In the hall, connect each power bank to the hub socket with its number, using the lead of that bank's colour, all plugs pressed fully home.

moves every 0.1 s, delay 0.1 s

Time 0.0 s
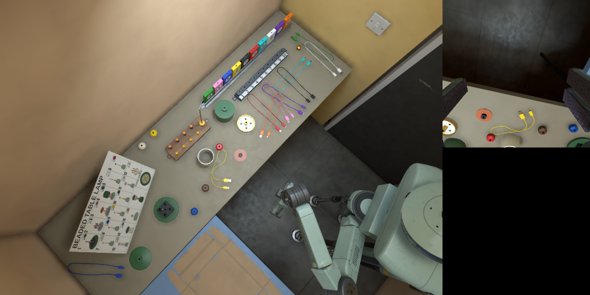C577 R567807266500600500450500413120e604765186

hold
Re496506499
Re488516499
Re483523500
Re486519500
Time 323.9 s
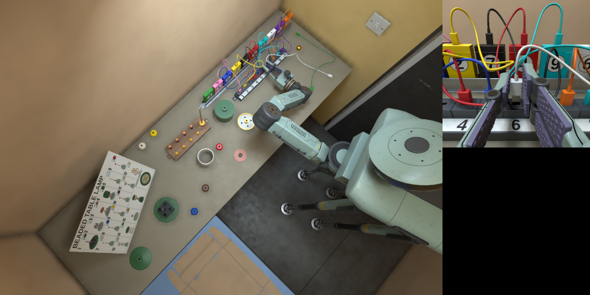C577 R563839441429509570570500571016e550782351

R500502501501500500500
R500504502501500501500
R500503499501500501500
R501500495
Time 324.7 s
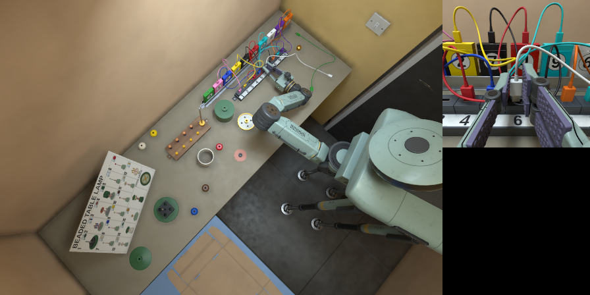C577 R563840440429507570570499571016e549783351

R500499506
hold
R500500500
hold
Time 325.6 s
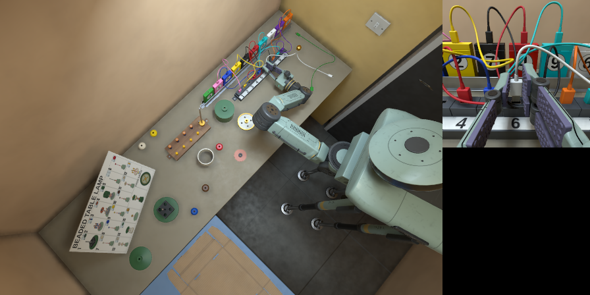C577 R563840441429508570570499572016e550783351

R499503501
R499503500
R499505499
R501508499499500499500
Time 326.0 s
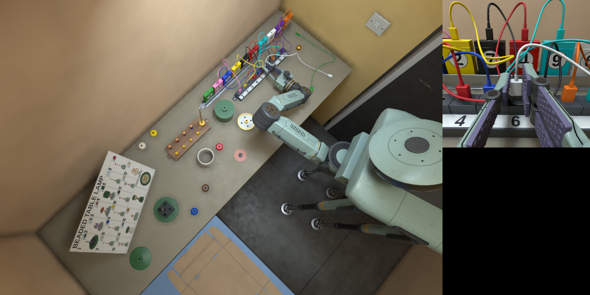C577 R563841442428508569570499572016e550784352

R501511499
R500513499498500498500
R500514499
R500517499496500497500
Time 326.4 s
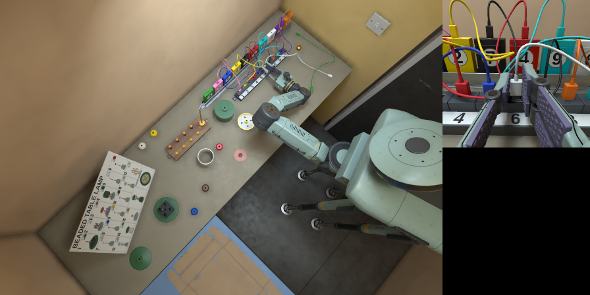C577 R563842441428507569569498572016e550786353

R500520500
R500522499495500496500
R500522499
hold
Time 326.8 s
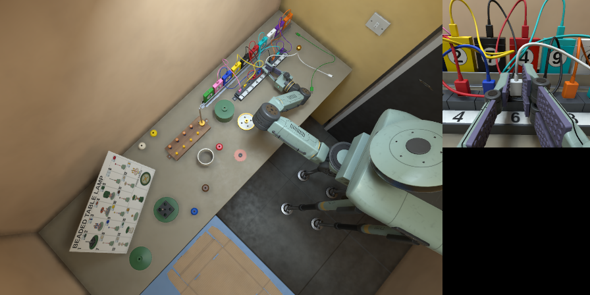C577 R563843442428506569569499572016e550787353

hold
hold
R500509499497500497500
R500501499498500499500
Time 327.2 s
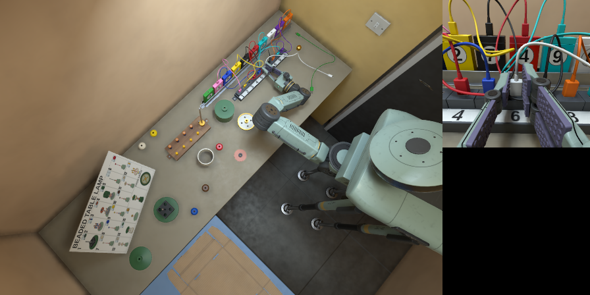C577 R563843442428507569569499572016e549787353

R500499499
hold
R501499499
hold
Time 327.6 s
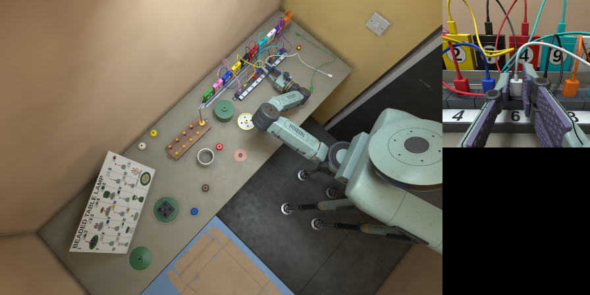C577 R563843442428509569570499572016e549786352

R501499499500500500511
hold
hold
hold
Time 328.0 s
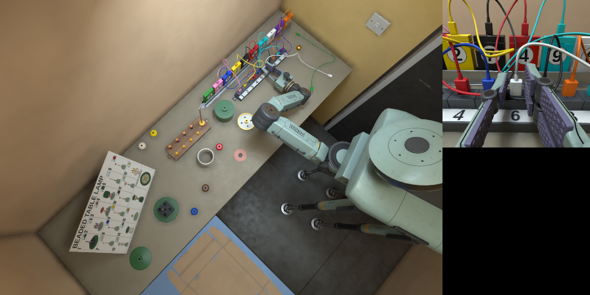C577 R563843441428509569570499572027e549786352

R501499499
R509497491e502495502
R517494483498500500500
R519491482492501498500
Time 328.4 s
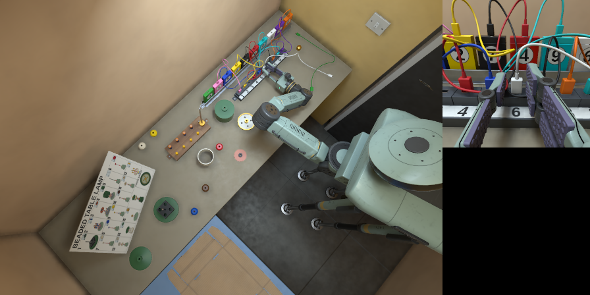C577 R567842437429509569570500572027e550784353

R515490485486501496500
R515489487483501495500
R516491489482501495500
R518493490482502494500
